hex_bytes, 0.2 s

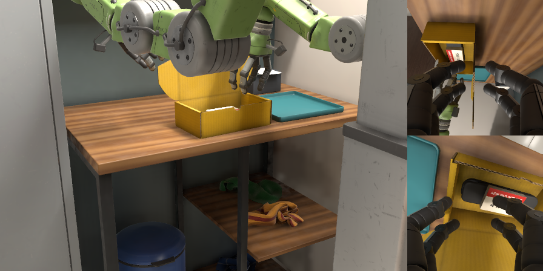R 117 275 1262, -19 98 9, -66 -6 -75, 54, tips 19 -38 147, 18 32 147, -18 31 147, -18 -32 147. L -136 193 1206, 56 76 33, -52 1 86, 26, tips 19 21 146, 18 -21 146, -18 -21 146, -18 21 146. Base. Camera 1183, 0 32 95, 100 1 0

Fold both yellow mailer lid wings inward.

8735AB7BE73E76C5A7BD28008728008007B18018007EF8018008508017FD803805800800800C9E800800800800800800800800800800800800800800800
